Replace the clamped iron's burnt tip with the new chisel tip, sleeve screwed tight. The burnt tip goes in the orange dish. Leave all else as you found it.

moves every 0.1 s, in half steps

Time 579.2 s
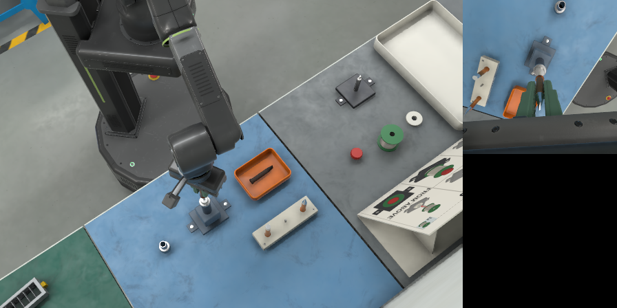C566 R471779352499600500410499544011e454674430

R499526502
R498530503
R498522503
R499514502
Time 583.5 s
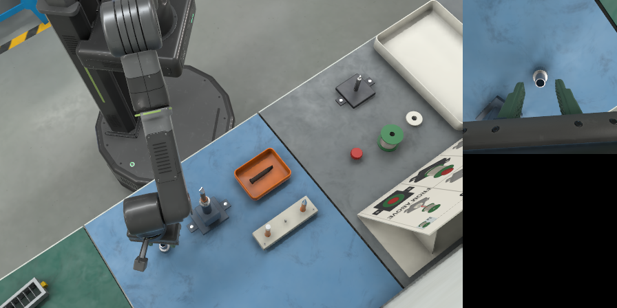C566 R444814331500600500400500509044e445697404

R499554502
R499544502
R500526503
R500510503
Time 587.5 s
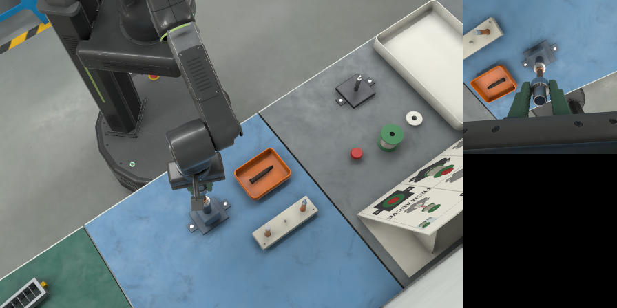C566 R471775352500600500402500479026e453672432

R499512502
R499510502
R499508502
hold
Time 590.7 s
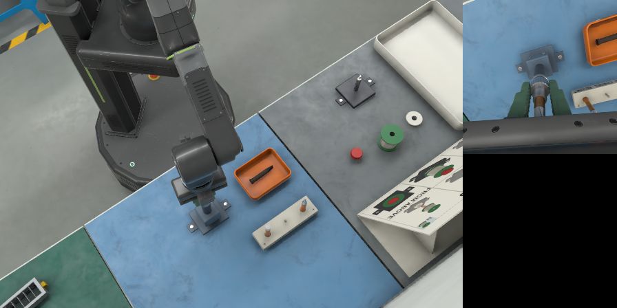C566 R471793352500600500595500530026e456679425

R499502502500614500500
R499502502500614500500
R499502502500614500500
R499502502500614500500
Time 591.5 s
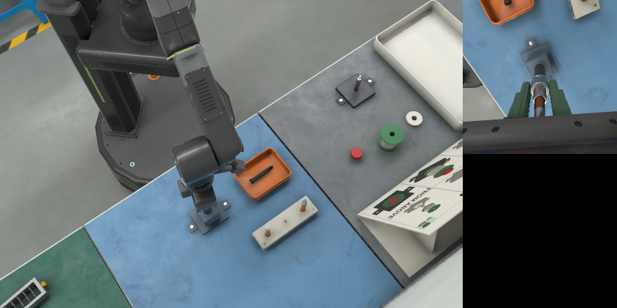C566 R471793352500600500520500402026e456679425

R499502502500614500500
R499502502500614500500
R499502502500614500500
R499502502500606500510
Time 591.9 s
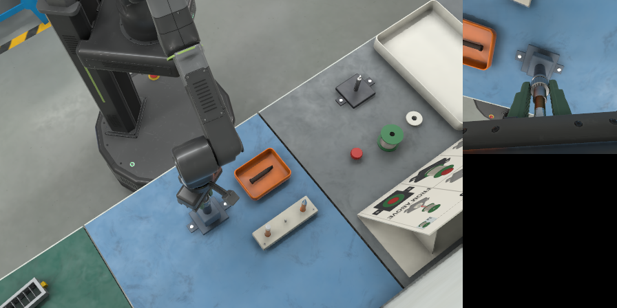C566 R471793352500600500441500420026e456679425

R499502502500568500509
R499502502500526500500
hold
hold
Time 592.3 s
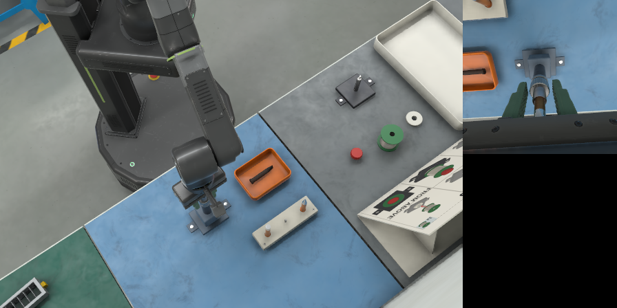C566 R471793352500600500419500441035e456679424

hold
R500498503500492500500
R500498503500456500500
R499498502498416499500
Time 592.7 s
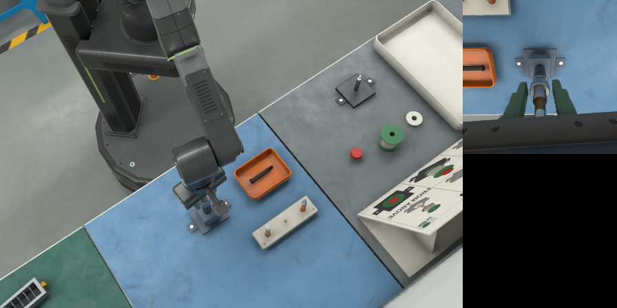C566 R471793352500600500428500430035e456679424

R499498502498394499500
R499498502500390500500
R499498502500392500500
R499498502500392500500
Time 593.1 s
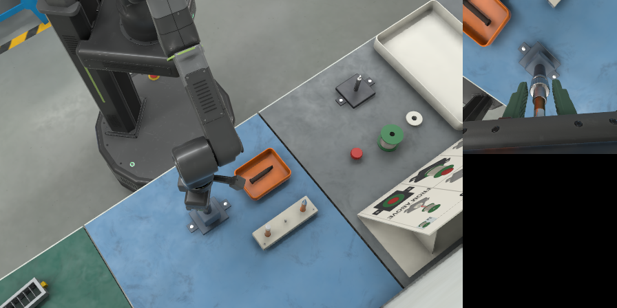C566 R471793352500600500489500401035e456679425

R499498502500392500500
R500498503500390500500
R500498503500390500500
R500498503500392500500
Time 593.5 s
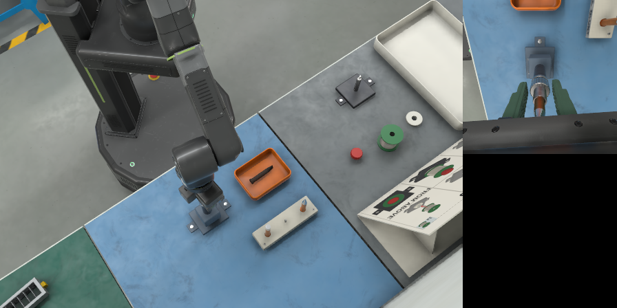C566 R471793352500600500572500431035e456679425

R499498502500392500500
R499498502500390500500
R499498502500390500500
R499498502500392500500
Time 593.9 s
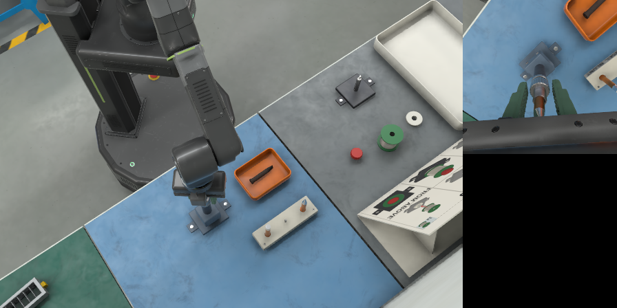C566 R471793352500600500600500505035e456679425

R499498502500392500500
R499498502500392500500
R500498503500392500500
R500498503500390500500
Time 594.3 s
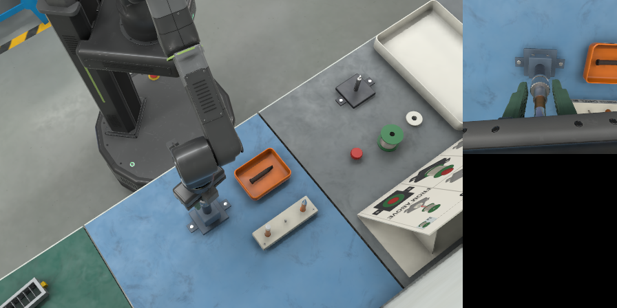C566 R471793352500600500566500575035e456679425

R499498502500390500500
R498498503500392500500
R498498503500392500500
R500498503500390500500
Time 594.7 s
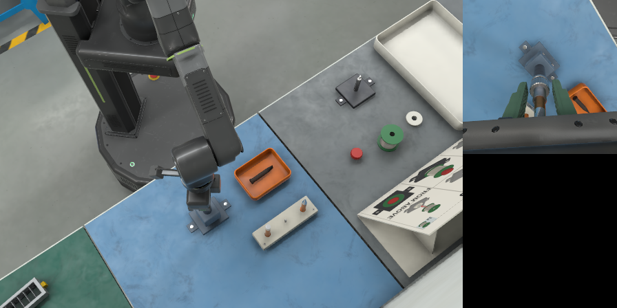C566 R471793352500600500491500600035e456679425

R499498502500390500500
R499500502500392500500
R499498502498392499500
R500498503498398499478
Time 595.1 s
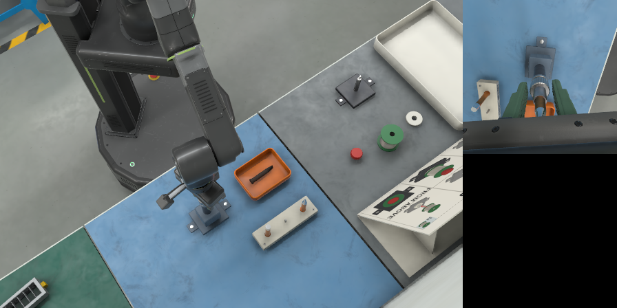C566 R471793352500600500421500562035e456679425

R499498502500432500500
R499498502500468500500
hold
hold
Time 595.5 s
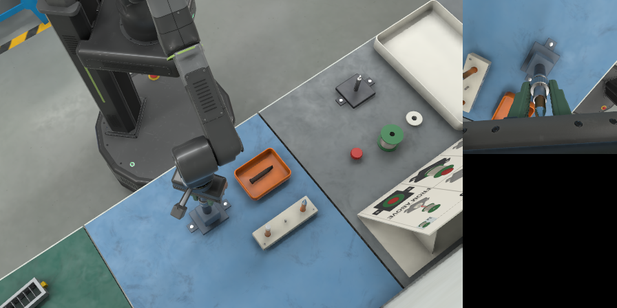C566 R471793352500600500406500533026e456679425

hold
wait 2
R499498502500546500500
R499498502500590500500
R499498502500608500500
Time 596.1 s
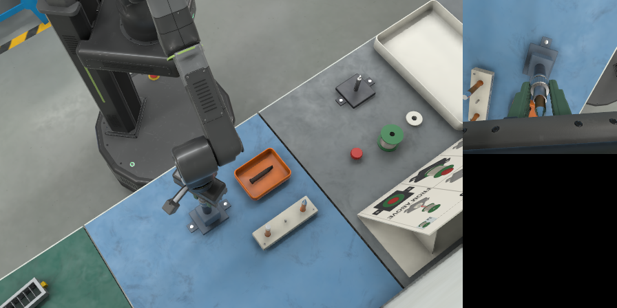C566 R471793352500600500421500562026e456679425

R499498502500610500500
R499498502500610500500
R499498502500610500500
R499498502500610500500
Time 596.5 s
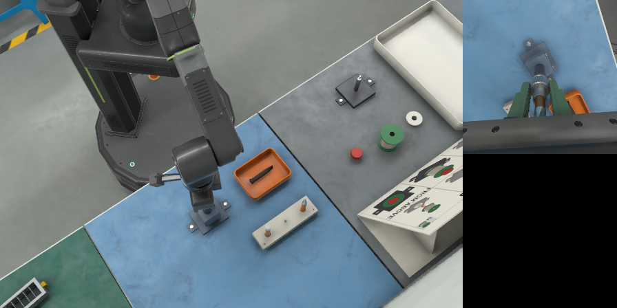C566 R471793352500600500491500600026e456679425

R498498503500610500500
R498498503500610500500
R498498503500610500500
R498498503500610500500
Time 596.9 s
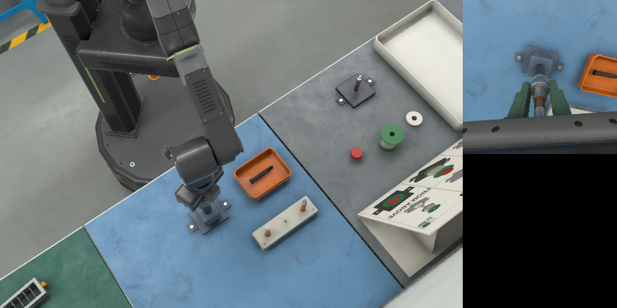C566 R471793352500600500567500574026e456679425

R498498503500610500500
R498498503500610500500
R498498503500610500500
R499498504500610500500
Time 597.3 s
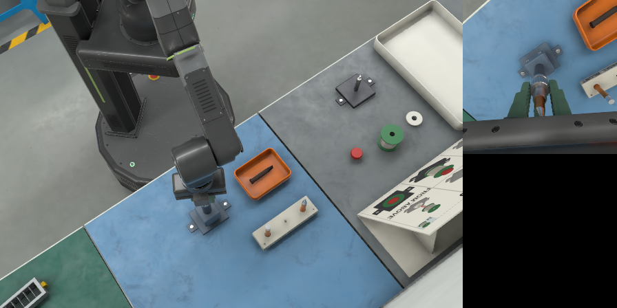C566 R471793352500600500600500502026e456679425

R499498504500608500500
R499498504500608500500
R500498503500610500500
R500498503500610500500
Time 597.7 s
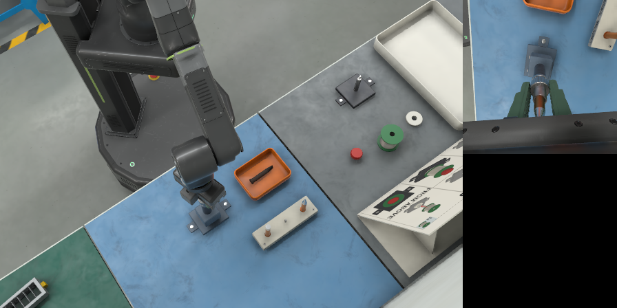C566 R471793352500600500570500429026e456679425

R500498503500610500500
R500498503500610500500
R500498503500610500500
R500498503500610500500
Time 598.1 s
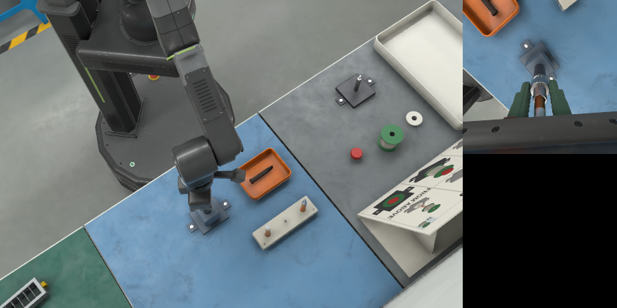C566 R471793352500600500496500400026e456679425

R500498503500610500500
R500498503500610500500
R500498503500602500510
R499498502500564500508
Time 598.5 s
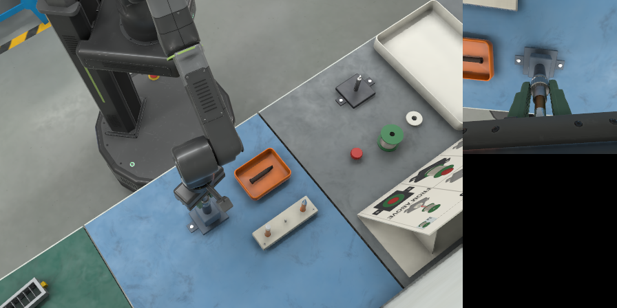C566 R471793352499600500432500427026e456679425

R499498502500524500500
hold
hold
hold
R500500503500492500500
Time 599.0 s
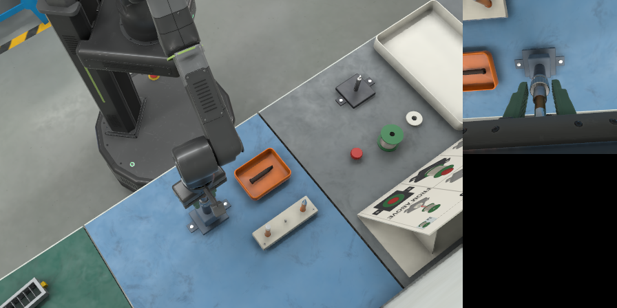C566 R471793352499600500419500441034e456679425

R500498503500454500500
R499498502500412500500
R499498502500392500500
R499500502500388500500
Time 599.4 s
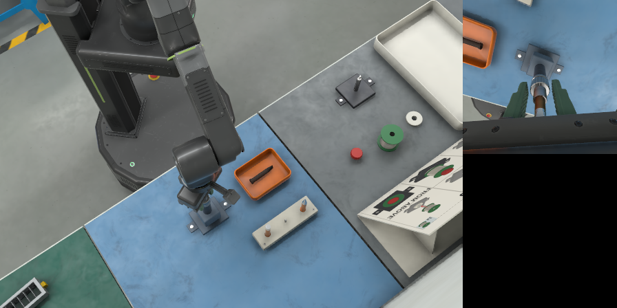C566 R471793352499600500461500408034e456679425

R499498502501388498500
R499498502501390498500
R499498502498390499500
R500498503498388499500
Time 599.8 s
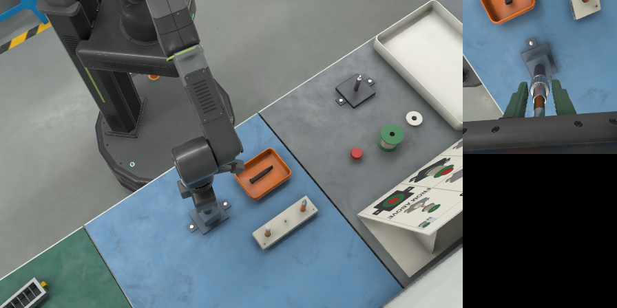C566 R471793352500600500541500409034e456679425

R500498503500388500500
R499498502500388500500
R499498502500388500500
R499498502500388500500
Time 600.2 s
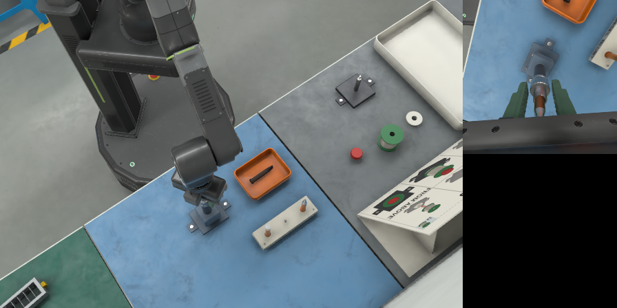C566 R471793352500600500595500470034e456679425

R500500503500388500500
R500500503500388500500
R499498502500388500500
R499498502500390500500
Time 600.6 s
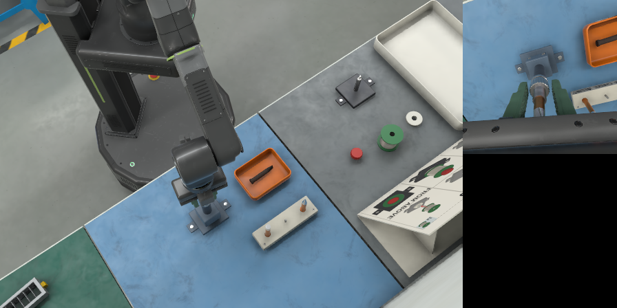C566 R471793352500600500587500550034e456679425

R499498502500390500500
R499498502498388499500
R499498502498388499500
R498498503500388500500
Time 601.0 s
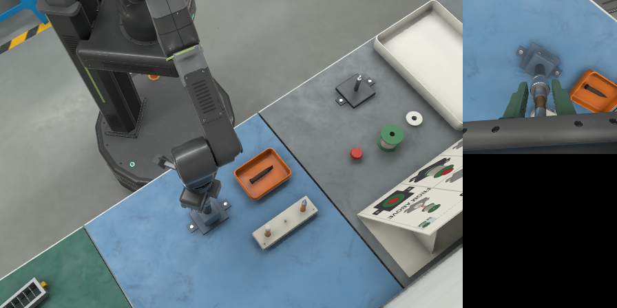C566 R471793352501600500522500598034e456679425

R500498503500388500500
R500498503500388500500
R499498502500388500500
R499500502498396499478
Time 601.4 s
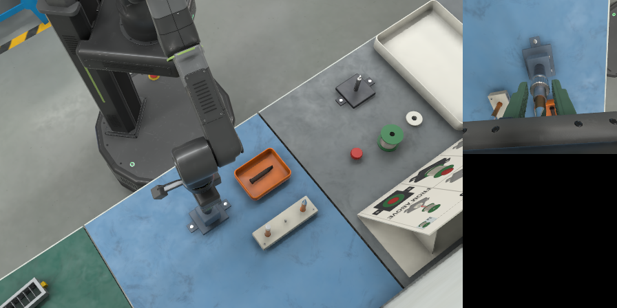C566 R471793352500600501442499582034e456679424

R499500502498430499500
R498498503500476500500
R499498502500538500500
R499498502500586500500
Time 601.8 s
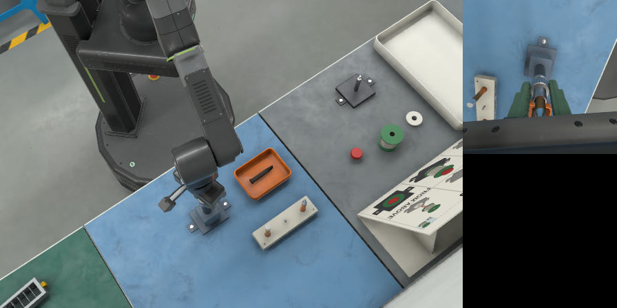C566 R471793352500600501423500564026e456679425

R499498502500608500500
R499498502500612500500
R499498502500614500500
R500498503500614500500
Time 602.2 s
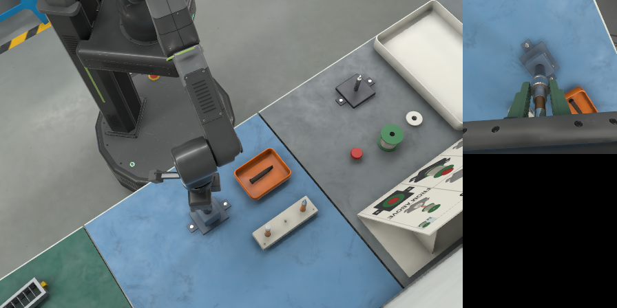C566 R471793352500600500491500600026e456679425

R500498503500612500500
R499498502500612500500
R499498502502612501500
R499498502500612500500
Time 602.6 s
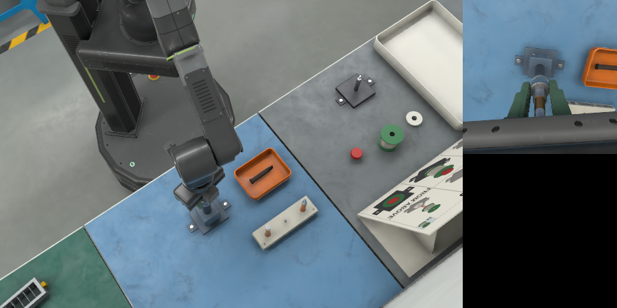C566 R471793352500600500575500566026e456679425

R499498502500614500500
R499498502500614500500
R499498502500612500500
R499498502500612500500
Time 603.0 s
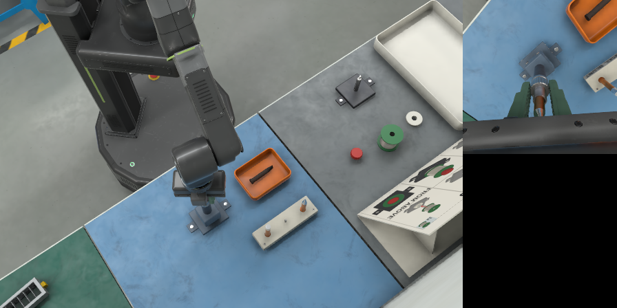C566 R471793352500600500599500488026e456679425

R499498502500612500500
R499498502500612500500
R499498502500614500500
R499498502500614500500
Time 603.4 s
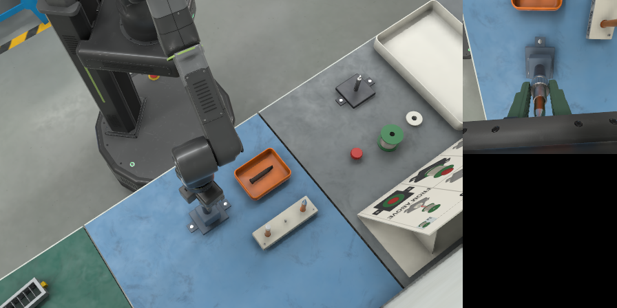C566 R471793352500600500558500418026e456679425

R499498502500612500500
R499498502500612500500
R499498502500612500500
R499498502500612500500
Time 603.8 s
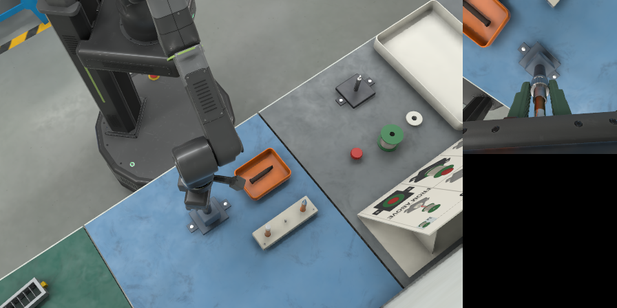C566 R471793352500600500478500402026e456679425

R499498502500614500500
R499498502500606500500
R499498502500566500500
R499498502500524500500
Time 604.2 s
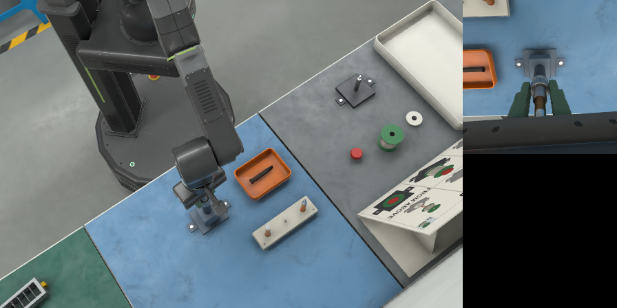C566 R471794352500600500420500439026e456679425

hold
hold
R499498502500500500510
R499498502500500500509
hold
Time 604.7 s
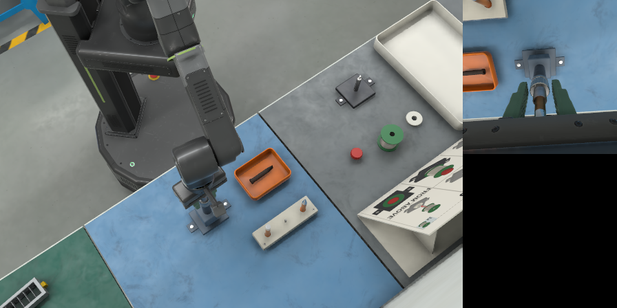C566 R471793352500600500419500441036e456679425

hold
R499498504500492500500
R499498504500454500500
R499498502500412500500
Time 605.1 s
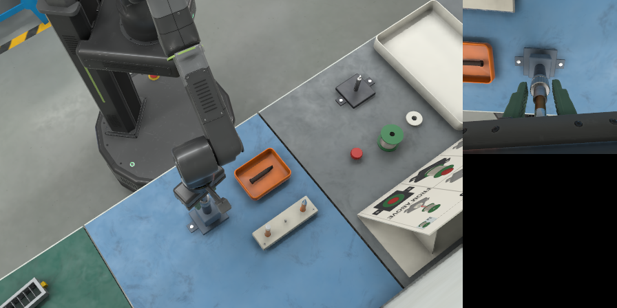C566 R471793352499600500435500424035e456679425

R499498502500392500500
R499498502500390500500
R500498503500388500500
R500498503500388500500
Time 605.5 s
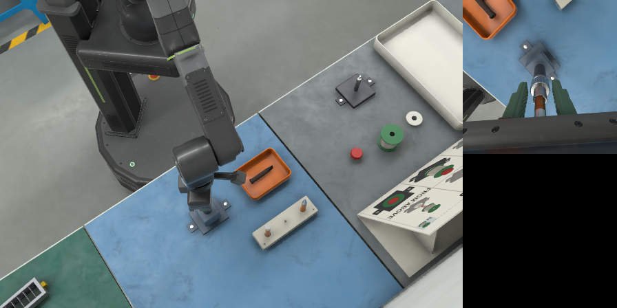C566 R471793352499600500512500401035e456679425

R499498502501388498500
R499498502501388498500
R499500502500388500500
R500500503500388500500
